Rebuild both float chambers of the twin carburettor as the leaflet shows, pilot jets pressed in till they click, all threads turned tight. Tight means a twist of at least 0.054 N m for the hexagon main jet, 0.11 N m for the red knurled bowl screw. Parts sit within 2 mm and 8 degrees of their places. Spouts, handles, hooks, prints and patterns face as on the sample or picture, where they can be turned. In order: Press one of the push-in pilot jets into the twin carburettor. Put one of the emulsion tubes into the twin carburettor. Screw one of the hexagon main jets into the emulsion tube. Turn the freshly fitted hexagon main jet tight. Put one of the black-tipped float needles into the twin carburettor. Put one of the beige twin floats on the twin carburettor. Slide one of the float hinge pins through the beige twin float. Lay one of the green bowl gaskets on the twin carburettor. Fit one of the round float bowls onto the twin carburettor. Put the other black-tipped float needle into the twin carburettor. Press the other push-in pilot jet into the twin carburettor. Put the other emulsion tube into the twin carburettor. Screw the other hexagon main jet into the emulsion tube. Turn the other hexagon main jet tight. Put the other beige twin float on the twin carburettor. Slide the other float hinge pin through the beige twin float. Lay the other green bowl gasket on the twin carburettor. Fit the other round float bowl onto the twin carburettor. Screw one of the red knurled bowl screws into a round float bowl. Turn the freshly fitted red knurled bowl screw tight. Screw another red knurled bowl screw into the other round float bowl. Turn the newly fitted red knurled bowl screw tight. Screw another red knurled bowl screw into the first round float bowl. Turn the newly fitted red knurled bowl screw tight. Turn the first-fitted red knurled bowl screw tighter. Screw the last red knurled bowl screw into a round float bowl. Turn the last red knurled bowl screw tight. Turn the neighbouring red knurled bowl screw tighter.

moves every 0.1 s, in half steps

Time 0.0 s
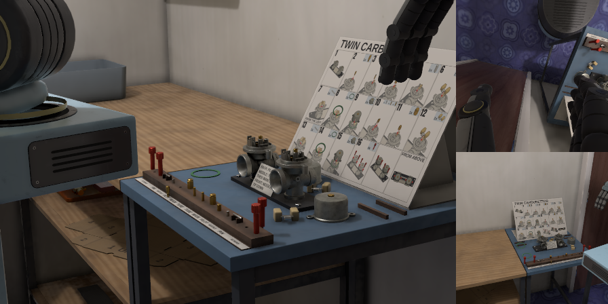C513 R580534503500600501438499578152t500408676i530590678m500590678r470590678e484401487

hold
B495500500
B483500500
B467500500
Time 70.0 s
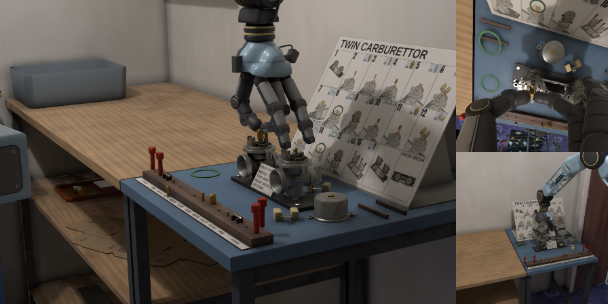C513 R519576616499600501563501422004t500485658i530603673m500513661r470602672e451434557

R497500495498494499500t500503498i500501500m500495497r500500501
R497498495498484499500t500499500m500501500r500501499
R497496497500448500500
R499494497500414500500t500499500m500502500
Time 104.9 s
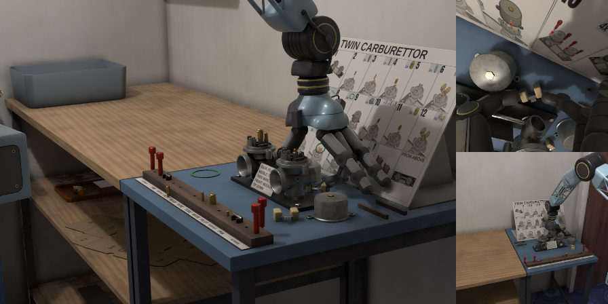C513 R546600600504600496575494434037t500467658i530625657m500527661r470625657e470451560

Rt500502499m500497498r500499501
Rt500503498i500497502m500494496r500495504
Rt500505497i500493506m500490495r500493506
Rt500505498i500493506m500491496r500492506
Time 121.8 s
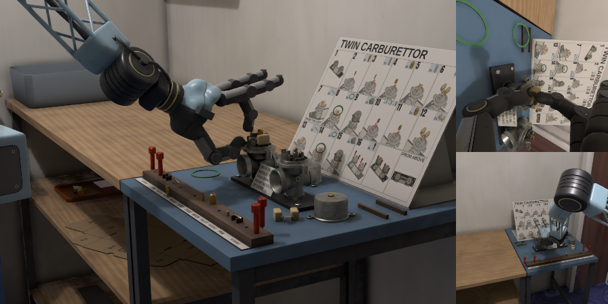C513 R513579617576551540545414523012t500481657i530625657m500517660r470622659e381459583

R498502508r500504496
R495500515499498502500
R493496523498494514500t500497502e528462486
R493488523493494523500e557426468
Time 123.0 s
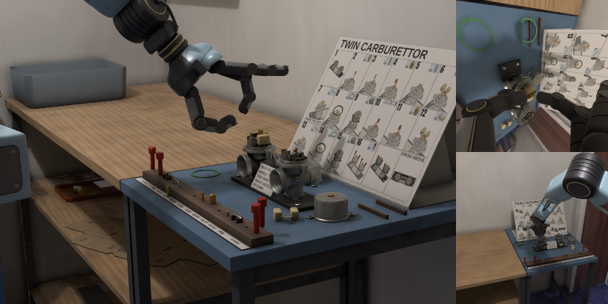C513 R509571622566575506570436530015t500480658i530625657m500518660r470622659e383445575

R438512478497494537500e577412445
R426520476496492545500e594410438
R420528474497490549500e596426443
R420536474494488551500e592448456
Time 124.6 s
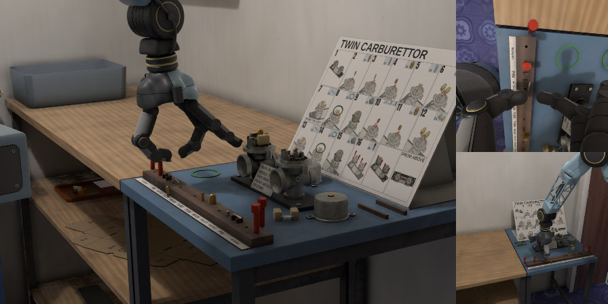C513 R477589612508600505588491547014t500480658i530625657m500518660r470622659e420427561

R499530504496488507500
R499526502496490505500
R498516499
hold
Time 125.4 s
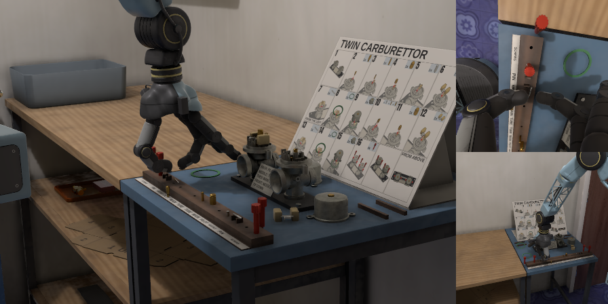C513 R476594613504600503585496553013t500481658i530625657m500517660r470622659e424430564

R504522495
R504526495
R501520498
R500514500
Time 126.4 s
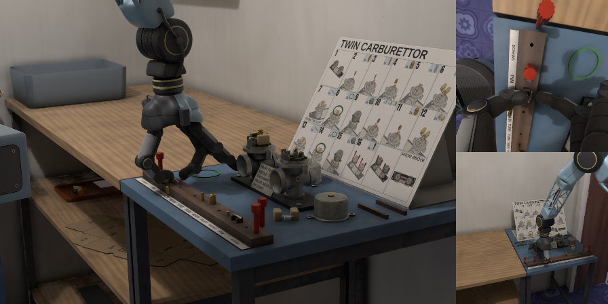C513 R477599612504600503585496553012t500481657i530625657m500517660r470622659e427433566

Rt500504501m500495500
Rm500495500
Rt500504500m500495500
Rt500504500m500495500
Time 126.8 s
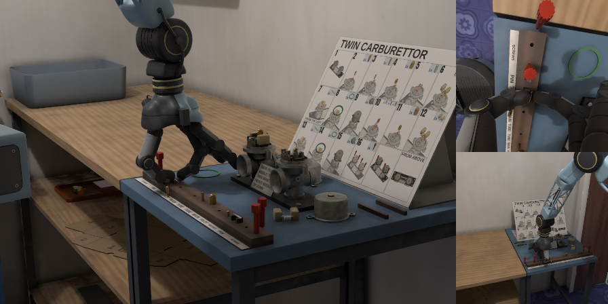C513 R477599612503600503585496553004t500484658i530625657m500512660r470624657e427433566

Rm500495500
Rt500503501m500496500
Rt500504501
Rt500504500
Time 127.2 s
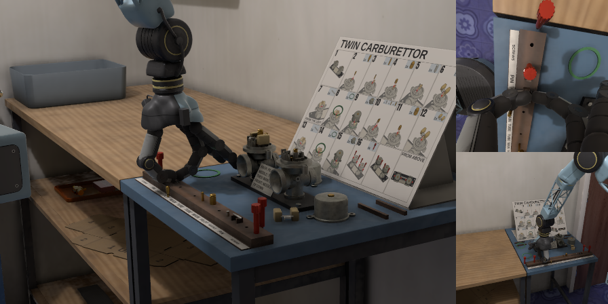C513 R477599612503600503585496553000t500488658i530625657m500508661r470625657e427433566

Rt500500499m500497498
Rt500502498i500498502m500493496r500496503
Rt500504497i500493506m500489494r500493506
Rt500505497i500491508r500492506
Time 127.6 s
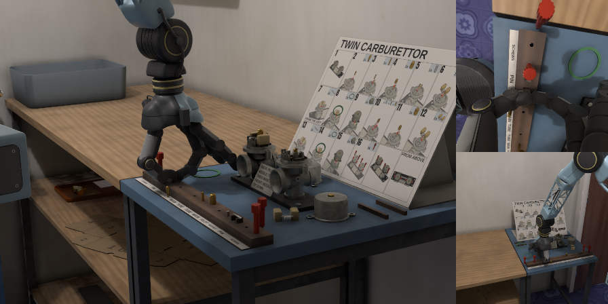C513 R477599612504600503585496553000t500488657i530623659m500507660r470621660e427433566

Ri500491507r500492506
Ri500492506r500492506
R500498500i500492506r500492505
R500494500i500492505r500492505
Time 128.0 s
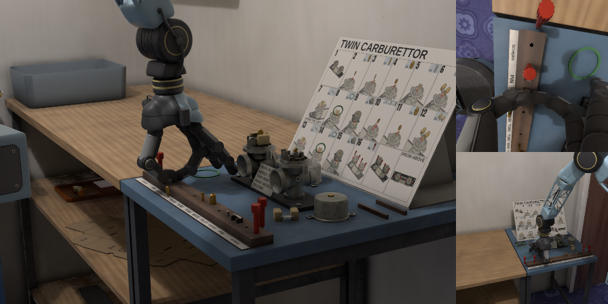C513 R477599612504600503585496553000t500488657i530612667m500507660r470612667e427433566

R500486500i500493504r500492505
R501480498i500496502r500492505
R501476498t500503498i500494503m500493496r500492504
R500474500t500502499i500494503m500495497r500492504
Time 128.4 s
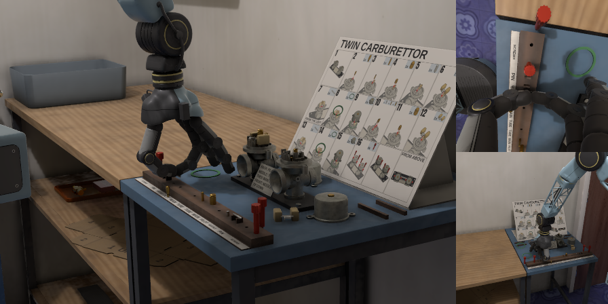C513 R477596612504600503585496553000t500488657i530605672m500507660r470602673e426431564

R500482500i500496502r500497502
R500492500r500501500
Rr500503499
Ri500501499
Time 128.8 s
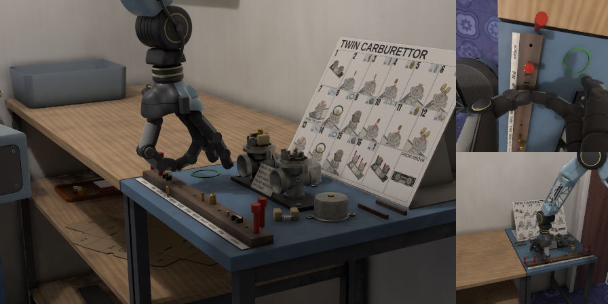C513 R477594612504600503585495553000t500488657i530601674m500507660r470600674e425430563

Rr500502499
R500492500
R500480500
R508456501504500493500i500501500r500501499
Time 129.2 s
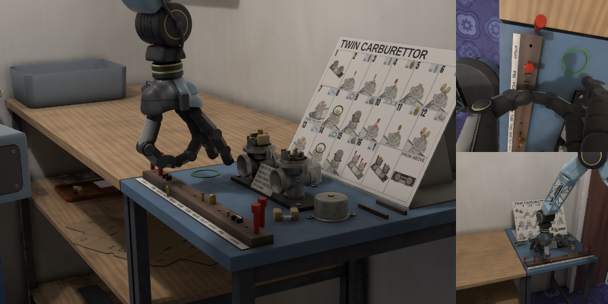C513 R477591612504600503585495553000t500488657i530602673m500507660r470602673e424429562

R523432505512502483500
R543422510521504467500
R560434515531504451500t500503499i500497501m500494497r500498501
R569458520534506441500t500504498i500496502m500492496r500496502
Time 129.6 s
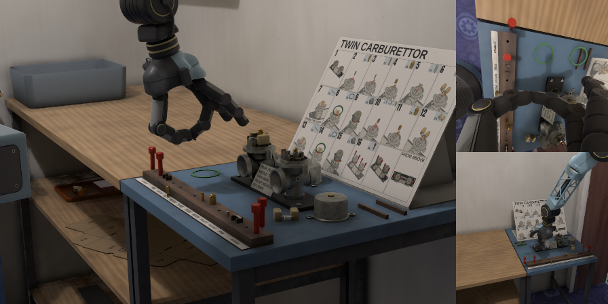C513 R487577615528594518581466548000t500488657i530601673m500507660r470601673e416421555

R571478521534506440500i500495502m500492495r500495503
R571494521534506440500t500505497i500496502m500490494r500495503
R569506520532506441500i500496502r500496502
R567516522531506443500e448598588
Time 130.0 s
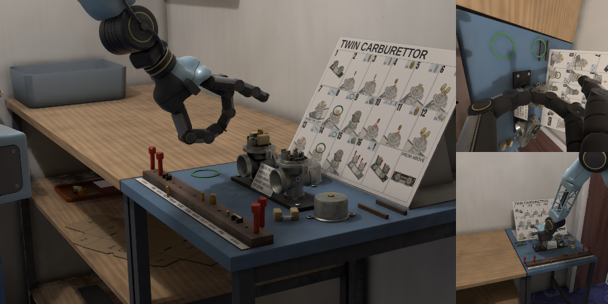C513 R502576619562570534562429533000t500488657i530596676m500506660r470596676e403428563

R556520520527506450500e472598581
R541522509518504464500r500499500
R524518504511502478500i500499500
R508512501
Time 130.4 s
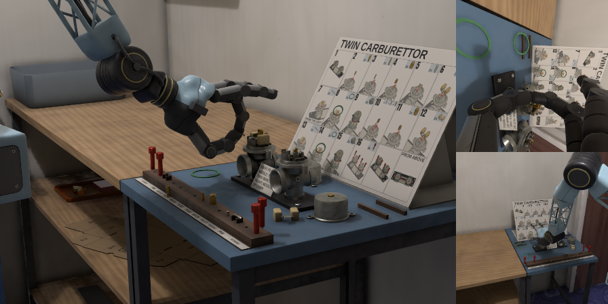C513 R509579621576552540547415523000t500488657i530595676m500506660r470594676e399443575

R502506501501500496500
hold
Rt500505498m500492496
R503500499t500502499m500496498
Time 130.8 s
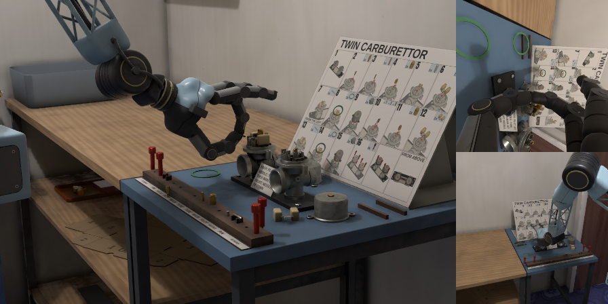C513 R510579621577551540545414523000t500488657i530594676m500506660r470594676e399444577

R507502492i500503499r500503499
R511504487i500505498r500505498
R509504484i500506497r500506497
R508502488i500505498r500505498
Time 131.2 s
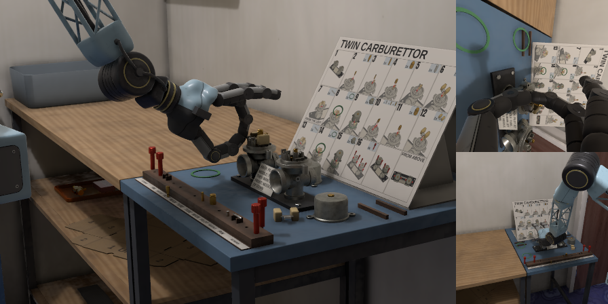C513 R511580619577551540545414523000t500488658i530599674m500507660r470599674e401444577

R505500491
R505500491i500502499r500502499
R506498489
R506498489
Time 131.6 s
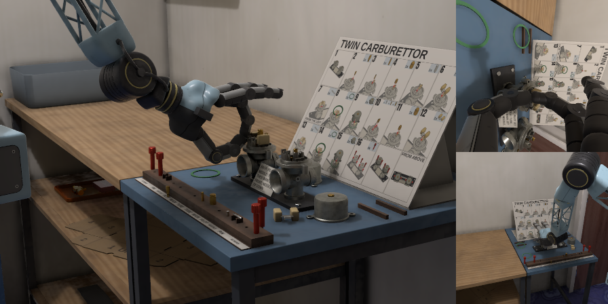C513 R512580617576551540545414523000t500488658i530602673m500507660r470602673e402444576

hold
hold
R501500498
hold
hold
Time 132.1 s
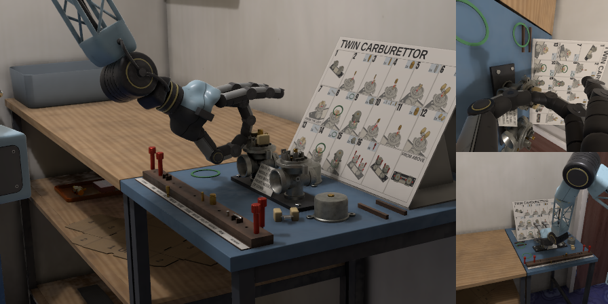C513 R513580617576551540545414523000t500488658i530602673m500507660r470602673e403444576

Ri500502499m500496498r500502499
Rt500499500i500510494m500501499r500510494
Rt500495500i500518488m500507499r500518488
Rt500494500i500518487m500509499r500518487
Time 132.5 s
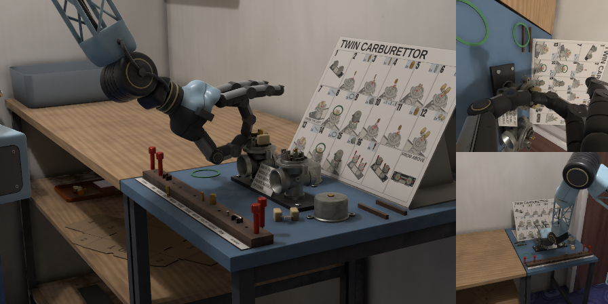C513 R513580617576551540545414523000t500487657i530611668m500509660r470611668e403444576

Ri500513490m500508500r500513490
Rt500495501i500507494r500507494
Rt500496501i500504497r500504497
hold
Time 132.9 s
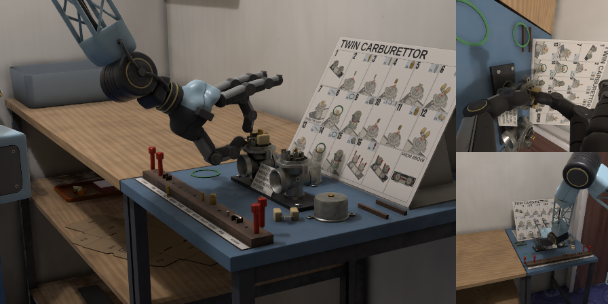C513 R513580617576551540545414523010t500482657i530623658m500516660r470623658e403443576

hold
Rt500497502
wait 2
R498502508
R493504515
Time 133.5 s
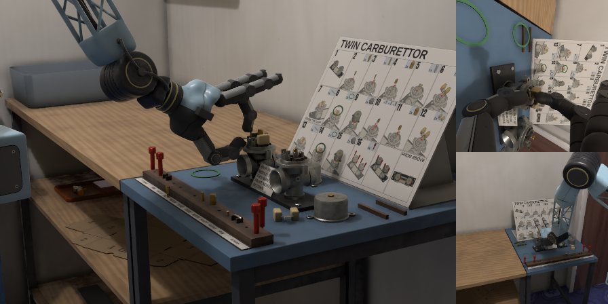C513 R512580617576551540545414523012t500481657i530625657m500517660r470625657e403443576

R488504524t500498502
R488502525499498502500
R493502523492490512500t500499501
R503498518486480525500t500501499e570444460
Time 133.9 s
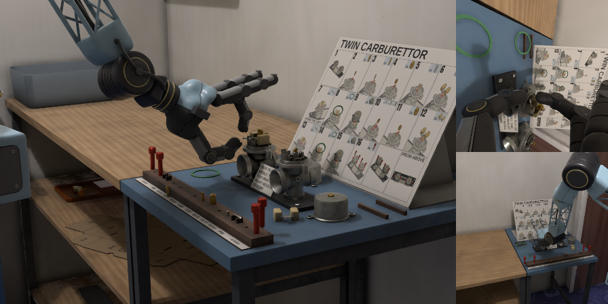C513 R510581622574554540547416526014t500479659i530625657m500517660r470625657e402443576

R513496513481476532500t500502499e596432445
R511496510482476530500e594440444
R510498507484480524500e584454449
R510498503485482520500e578462454
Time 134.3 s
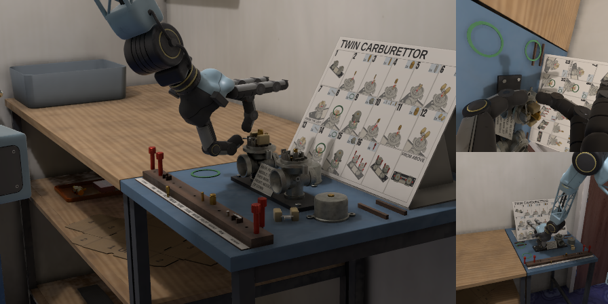C513 R511581624556571543556429543012t500481658i530625657m500517660r470625657e418433567

R510498503486484518500e582466453
R510498503484484518500e590468449
R510498503486486517500e586476450
R508496501492490512500e558484464
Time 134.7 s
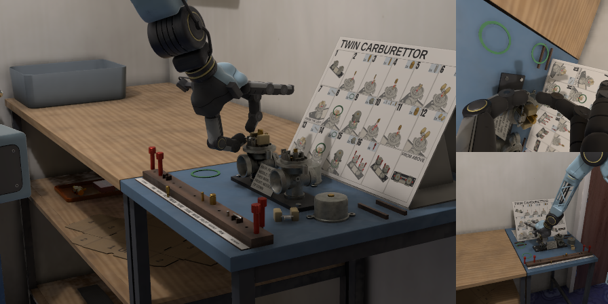C513 R512581625545580540559440554012t500481658i530625657m500517660r470625657e433427558

R503498499e529492482
Re511498493
hold
hold
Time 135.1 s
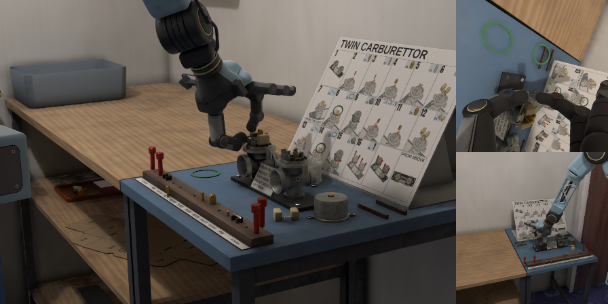C513 R513581625540582540559443557012t500481658i530625657m500517660r470625657e436426556

R498500499
hold
R499500496
R502498494
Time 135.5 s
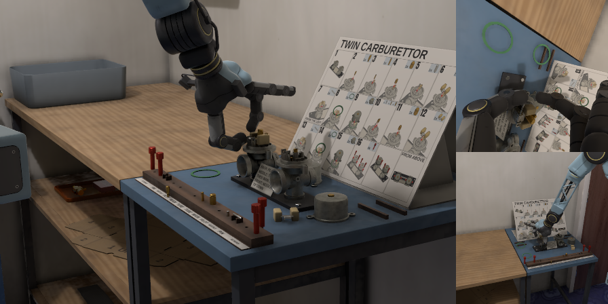C513 R513581625540582540559443557012t500481658i530625657m500517660r470625657e436426556

R503496490
R505496491
R505498491
R505500491
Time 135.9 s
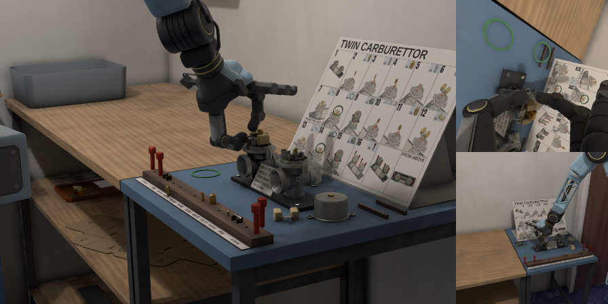C513 R514580623540582540559443557012t500481658i530625657m500517660r470625657e437426555

hold
hold
hold
R498500508
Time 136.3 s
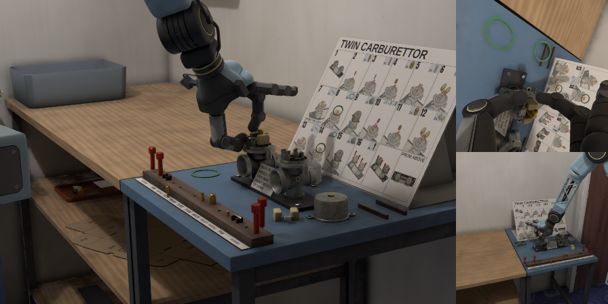C513 R514581623540582540559443557013t500481658i530625657m500517660r470625657e437425555

R493500515t500501499
hold
R497498501
R504498493
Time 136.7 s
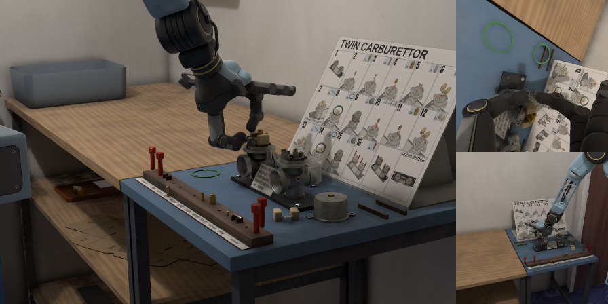C513 R513581624540582540559443557012t500481658i530625657m500517660r470625657e436426555

R506498489
R505500491
R505500491
hold
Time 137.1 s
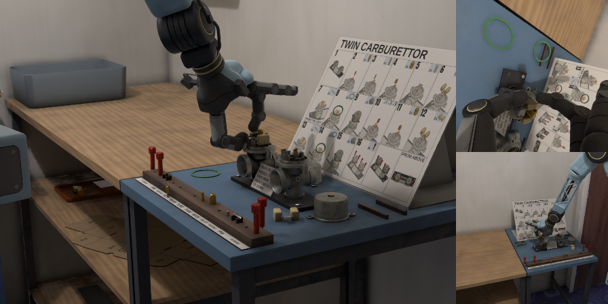C513 R514580623540582540559443557012t500481658i530625657m500517660r470625657e438425554

hold
hold
R496494505499502497500t500496500m500503500
R492486512495504496500t500493500m500507500
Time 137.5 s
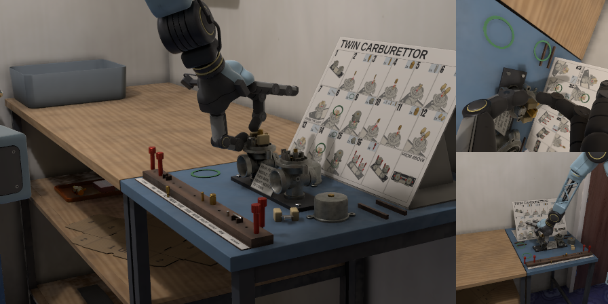C513 R514580622541582540559443557013t500481657i530625657m500517660r470625657e437425555

R491478514484506503500t500490500m500510500
R499472508471508512500t500489500m500511500
R508468502464510520500t500488502m500512500
R505472504463508524500t500488505m500512505
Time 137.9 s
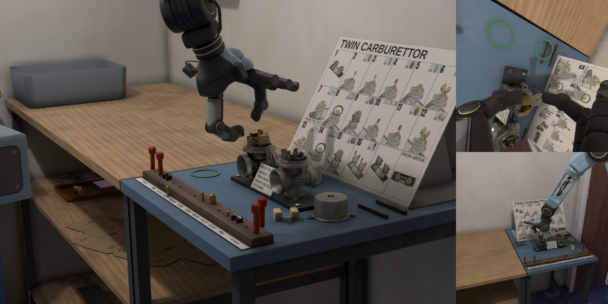C513 R513575624537590524565457562036t500470658i530625657m500529660r470625657e437424553

R503474505462508526500t500490506e550514495
R498482508470502522500e539518504
R486492512482494515500t500497502m500502502e526514504
R466514521493484515500e527516502
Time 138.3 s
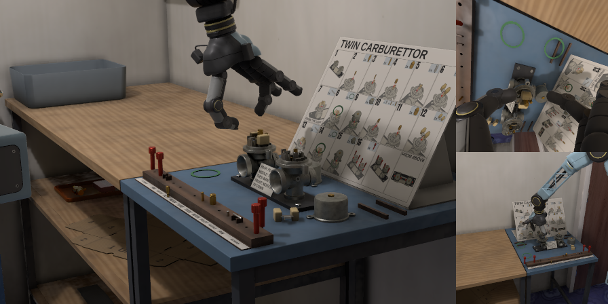C513 R512572625524597505571479568054t500460663i530625657m500538665r470625657e444426552

R448538531494476519500e535526509
R434560542493470523500
R430568547491468522500
R434568542491468520500
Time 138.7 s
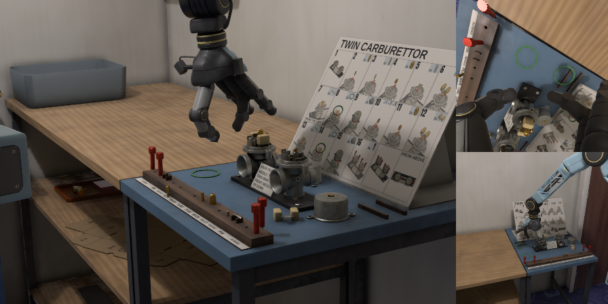C513 R500582633509600503558492581055t500460664i530625657m500538666r470625657e452434556

R442566536492472518500
R458556526493480515500
R474540517497488510500
R489520509499494504500
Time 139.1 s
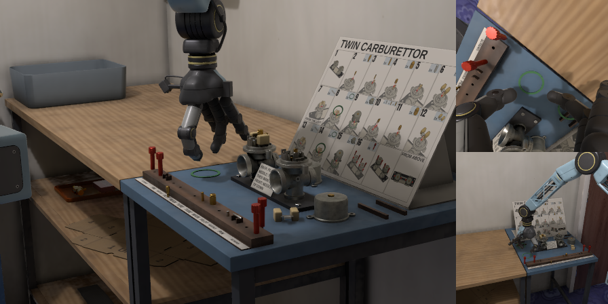C513 R490593639499600499546502589055t500460663i530625657m500538666r470625657e457444562

R497508501
hold
hold
hold
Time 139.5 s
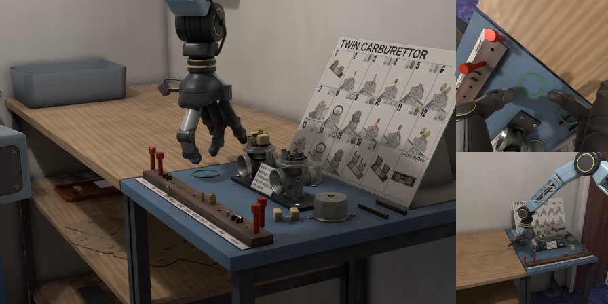C513 R490594639499600498545502589055t500460663i530625657m500538666r470625657e457445563

R501510496
R502522494
R502534494
R501538498
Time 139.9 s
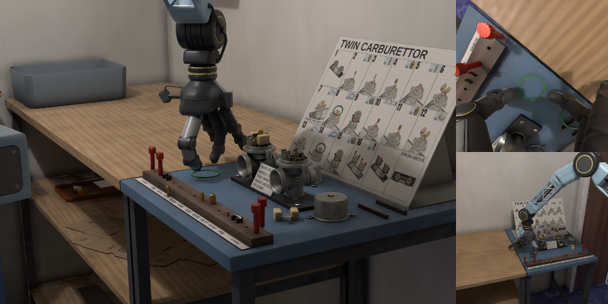C513 R490599638499600498545502589055t500460663i530625657m500538666r470625657e458446564

R500534500
R500524500
hold
hold
hold
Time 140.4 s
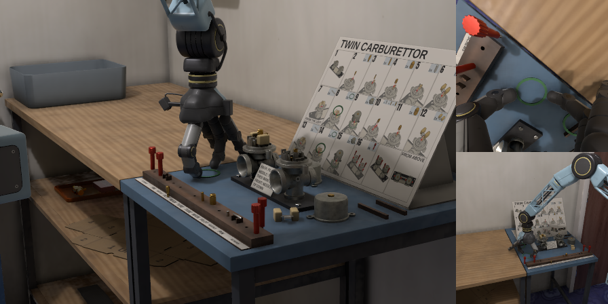C513 R490602638499600499545502589054t500460663i530625657m500538665r470625657e459449565

R501510498t500504495m500496495
R501512498t500505495m500495495
R500510500m500495496
R500502500t500501500m500499500
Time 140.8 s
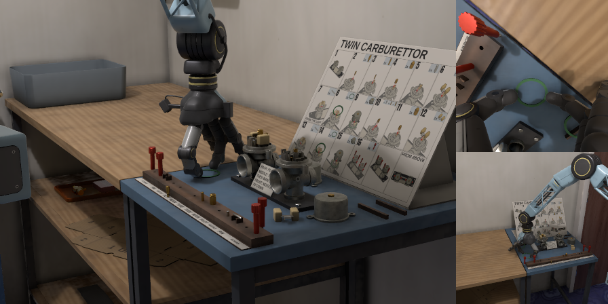C513 R490603638499600498545502589049t500462659i530625657m500535661r470625657e459450565

R500496500t500501503i500499501m500496500r500499501
R500486500t500503502i500495504m500493499r500495504
R500472500t500505501i500491508m500491498r500491508
R500460500
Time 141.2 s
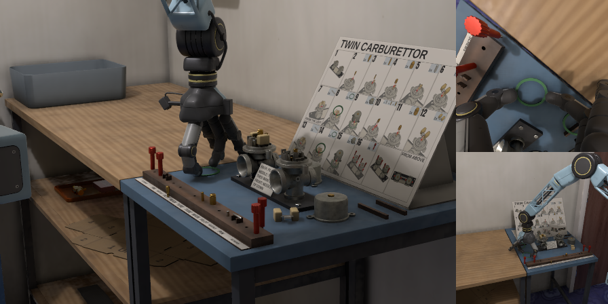C513 R490600638499600499545502589050t500461662i530620661m500534661r470620661e458448565

R500468500t500507497i500492506m500492496r500492506
Ri500492506r500492506
R501500498499500502500i500492506r500492506
Ri500492505r500492505
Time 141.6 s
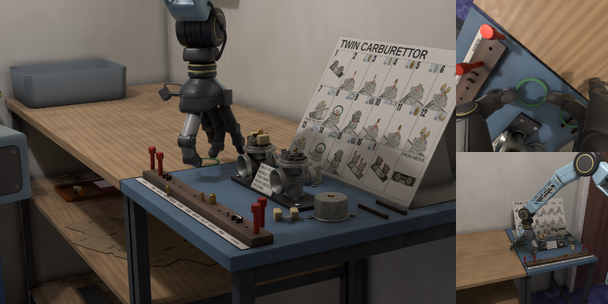C513 R490596638499600499545502589050t500462661i530611668m500535661r470611668e458446563

Ri500496503m500491497r500496503
R503494499500498500500
R506482494500494500500i500498501r500498501
R520460483500486500500i500500499r500500499
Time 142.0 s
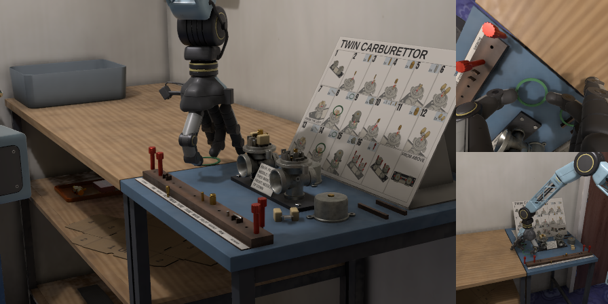C513 R491595638498600498543502590050t500462661i530607671m500535661r470607671e458445562

R537438470500474500500
R553424458498464499500
R565420449498456499500
R568422446498452499500
